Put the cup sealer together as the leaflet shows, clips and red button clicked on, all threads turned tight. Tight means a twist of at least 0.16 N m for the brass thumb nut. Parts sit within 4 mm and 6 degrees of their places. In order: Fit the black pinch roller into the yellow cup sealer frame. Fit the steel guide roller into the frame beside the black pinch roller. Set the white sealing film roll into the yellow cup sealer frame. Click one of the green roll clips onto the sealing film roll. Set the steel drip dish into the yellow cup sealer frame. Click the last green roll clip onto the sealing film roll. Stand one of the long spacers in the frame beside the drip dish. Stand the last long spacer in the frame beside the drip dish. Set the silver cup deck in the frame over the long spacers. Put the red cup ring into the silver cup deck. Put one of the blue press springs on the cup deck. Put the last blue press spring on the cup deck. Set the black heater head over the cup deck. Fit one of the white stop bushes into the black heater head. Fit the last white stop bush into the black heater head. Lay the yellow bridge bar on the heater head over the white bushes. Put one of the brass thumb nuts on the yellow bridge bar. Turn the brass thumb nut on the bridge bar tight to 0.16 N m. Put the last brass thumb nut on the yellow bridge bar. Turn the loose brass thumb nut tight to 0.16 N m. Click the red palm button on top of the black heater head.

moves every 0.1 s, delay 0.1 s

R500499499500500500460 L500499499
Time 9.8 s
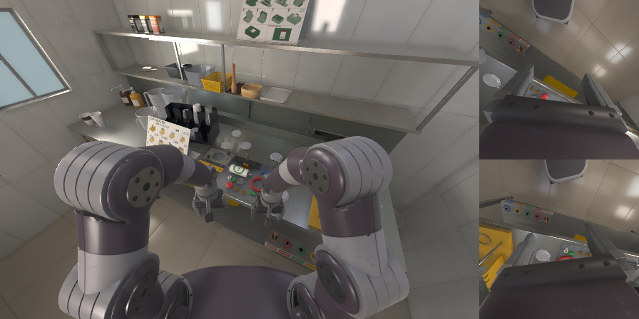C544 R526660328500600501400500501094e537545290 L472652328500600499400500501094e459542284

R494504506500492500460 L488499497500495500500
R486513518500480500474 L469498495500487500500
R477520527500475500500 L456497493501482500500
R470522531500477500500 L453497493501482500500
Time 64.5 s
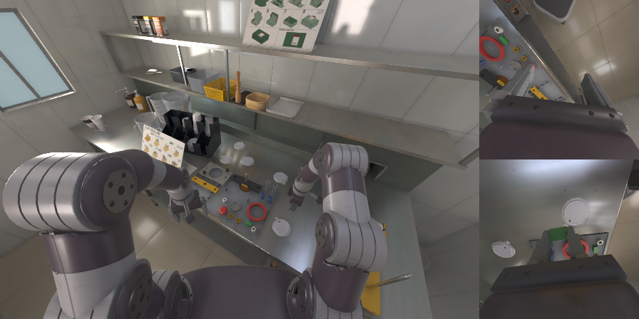C544 R569682354499600501455501411033e560567315 L453651325500600500404500473094e452541279

R556482481500498499500
R556483480499504499500
R555483479499507499500
R556482479500507499500
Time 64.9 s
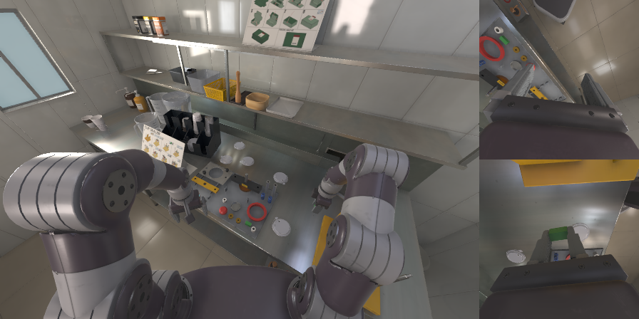C544 R593675347500600501459501409033e572563308 L452651325500600500404500473094e452541279

R556482479500507499500
R552483480499507499500
R533489486
hold
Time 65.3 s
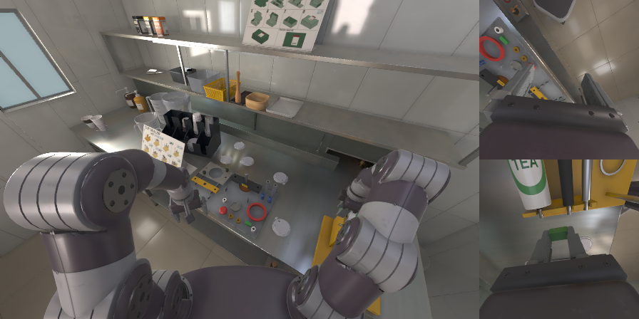C544 R616668338500600501450501414033e582562300 L452651325500600500404500473094e452541279

hold
hold
hold
R500499499
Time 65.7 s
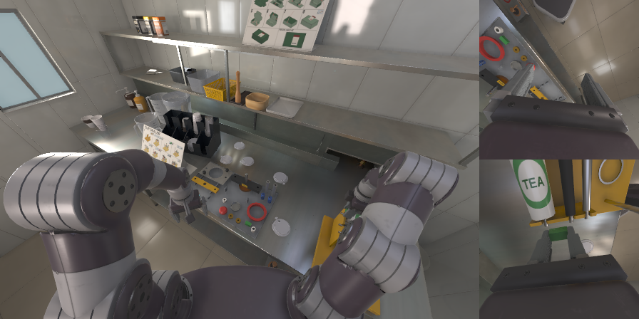C544 R619667337501600500449500414033e584562300 L452651325500600500404500473094e452541279

hold
R499499499
hold
hold
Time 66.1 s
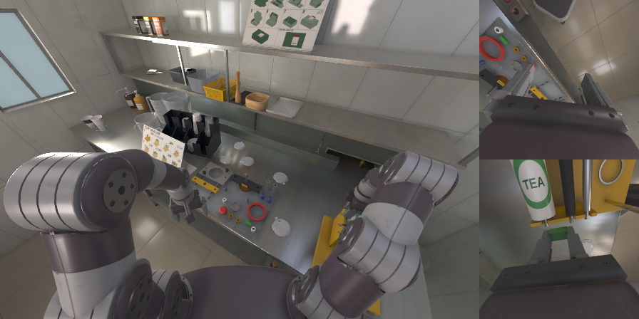C544 R619667337501600500449501414033e584562300 L452651325500600500404500473094e452541279

hold
hold
B500499500
B500498500
B500497500
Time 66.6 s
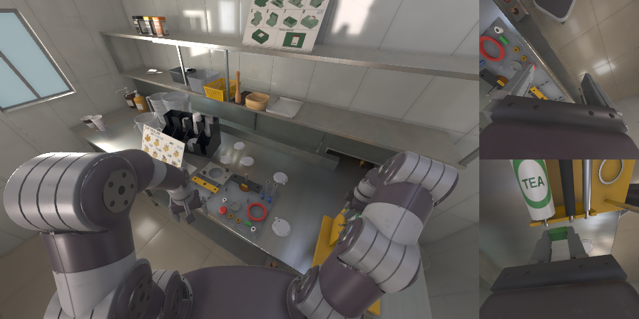C544 R619667337501600500449501414033e584562300 L452651325500600500404500473094e452541279

hold
hold
hold
hold
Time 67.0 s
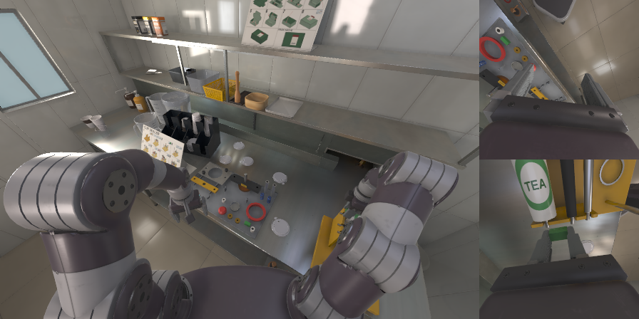C544 R619667337501600500449500414033e583562300 L452651325500600500404500473094e451541279

R506498508
R513498516
R512499515
R507499508
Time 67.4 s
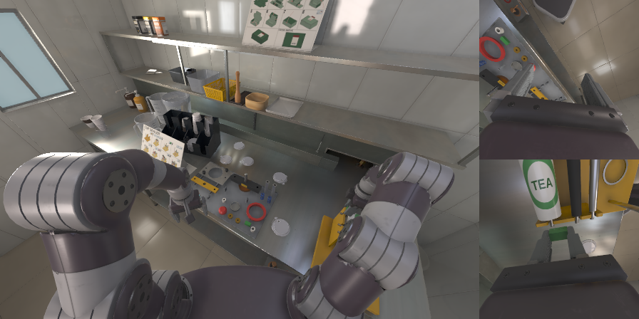C544 R622667341501600500449500414033e586565302 L453651325500600500404500473094e452541279

R502498503
hold
hold
hold
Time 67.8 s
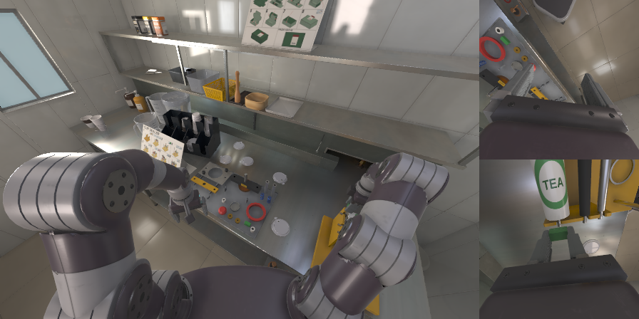C544 R624667343501600500449501414033e586566303 L452651325500600500404500473094e452541279

hold
hold
hold
hold
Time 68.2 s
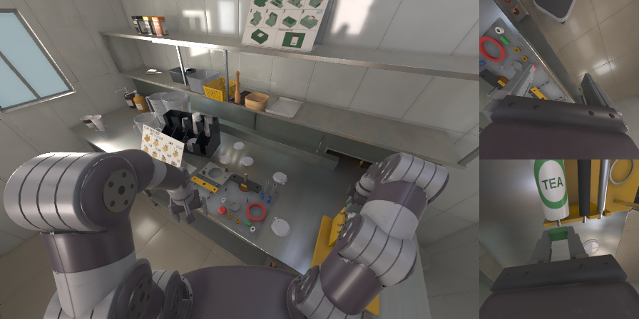C544 R624667343501600500449501414033e586566303 L452651325500600500404500473094e452541279

hold
hold
R498499499
hold
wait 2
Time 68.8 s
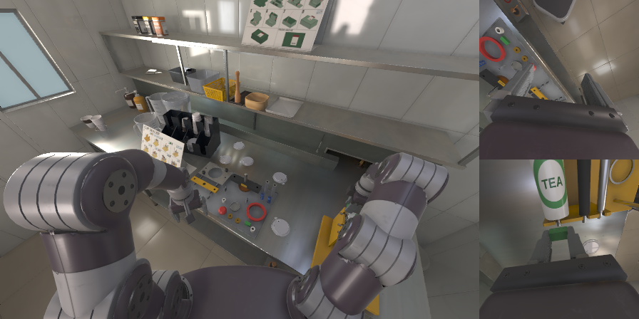C544 R623667343501600500449500414033e586566303 L452651325500600500404500473094e452541279

R501513499500501500500
R502525499
R502523499
R501513500
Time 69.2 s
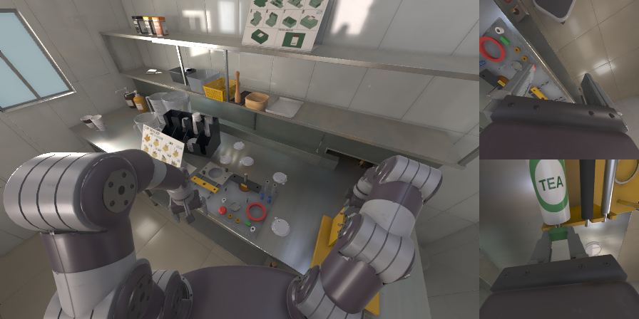C544 R624674343500600500448500415033e588570305 L452651325500600500404500473094e452541279

R499509499
R498507498
hold
hold
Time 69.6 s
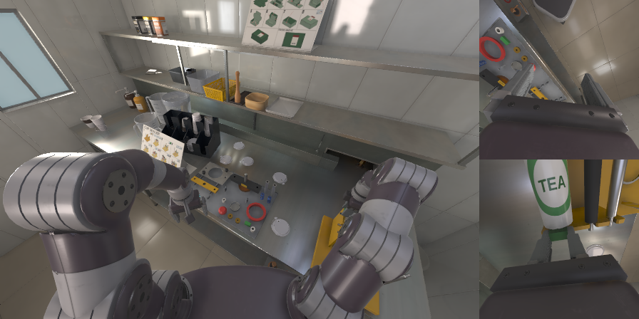C544 R625677344501600500448501415033e590572306 L453651325500600500404500473094e452541279

hold
R498502498
R498500498
R498500499
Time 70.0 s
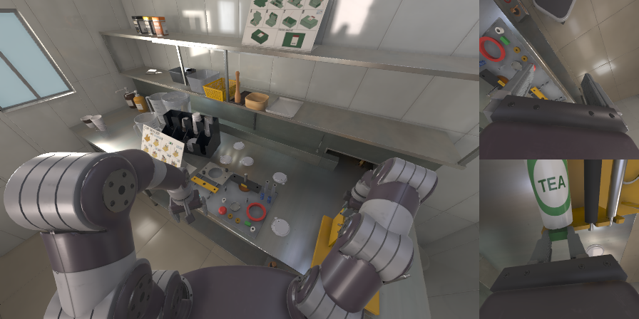C544 R624677344501600500448501415033e589572306 L452651325500600500404500473094e452541279

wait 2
R498501499
hold
R497501500
hold
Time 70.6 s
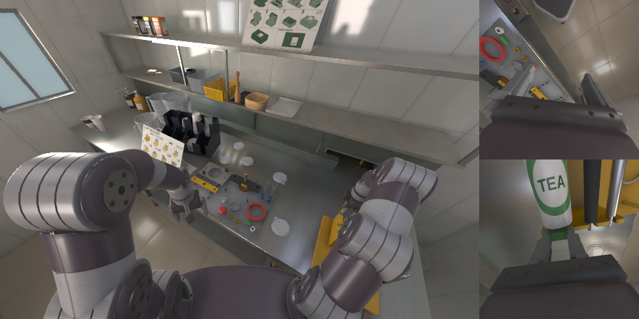C544 R624677344501600500448501415033e589572306 L452651325500600500404500473094e452541279

hold
hold
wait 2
R498501499
R499503499
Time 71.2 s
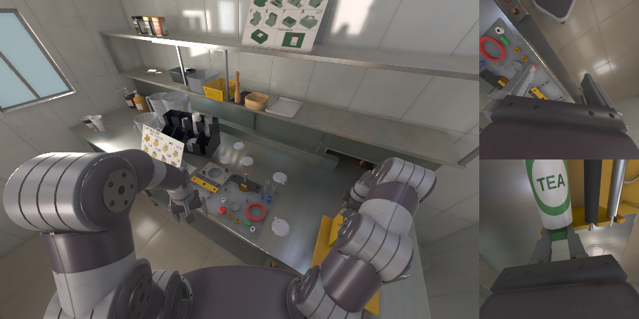C544 R624678344501600500448500415033e589573306 L452651325500600500404500473094e451541279

R499504499
R499505499
R499508499
R499509499
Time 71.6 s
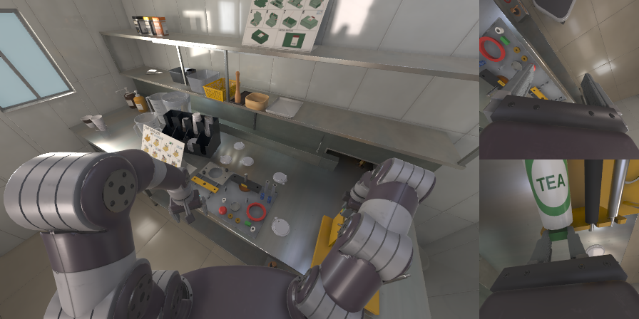C544 R625678344501600500448501415033e590573307 L453651325500600500404500473094e452541280

R499510499
R499510499500500501500
hold
hold
R499511499
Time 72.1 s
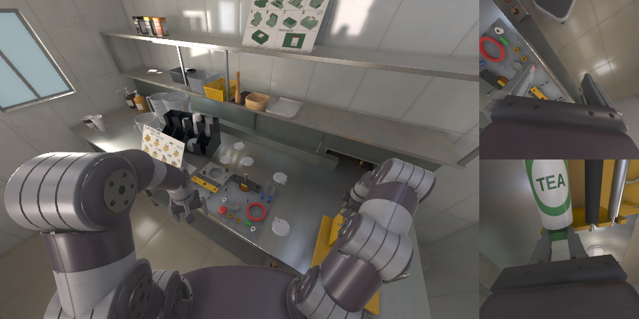C544 R625678345501600501448502415033e590573307 L453651325500600500404500473094e453541280

R499513499
R499514499
R499515499
hold
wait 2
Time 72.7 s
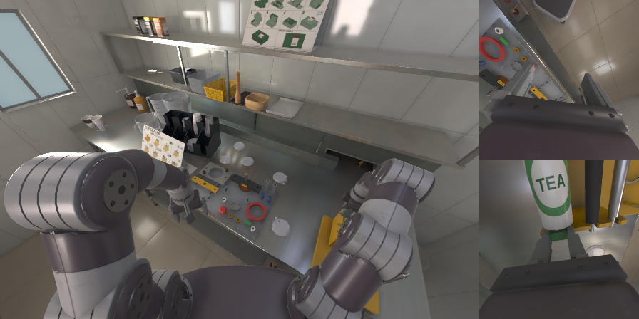C544 R625678345501600501448501415033e591574308 L453651325500600500404500473094e453541280

R498510499
R498506499
R498502499
R498498499
R498497499
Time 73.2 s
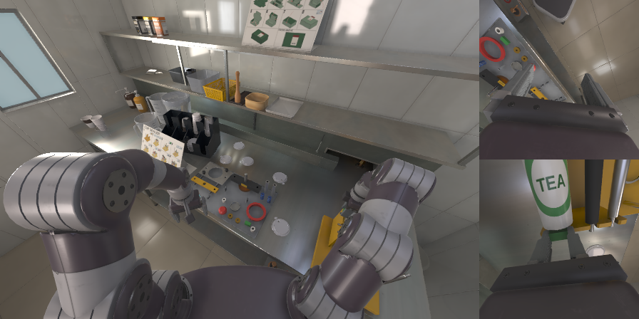C544 R624678344501600501448501415033e589573307 L452651325500600500404500473094e452541279

hold
hold
R498497499500500500515
hold
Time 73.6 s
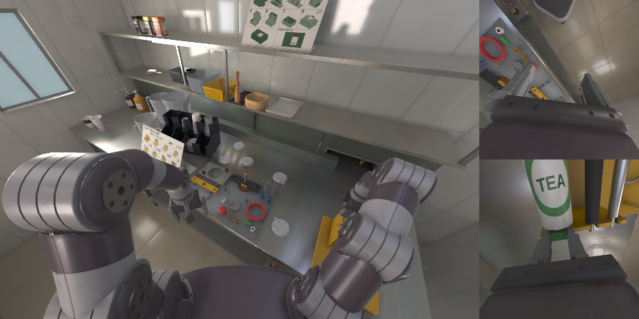C544 R624678344501600501448501415033e589573306 L452651325500600500404500473094e451541279

hold
hold
R500498499 L502502501500501500492
R500492499 L512514515500505500500
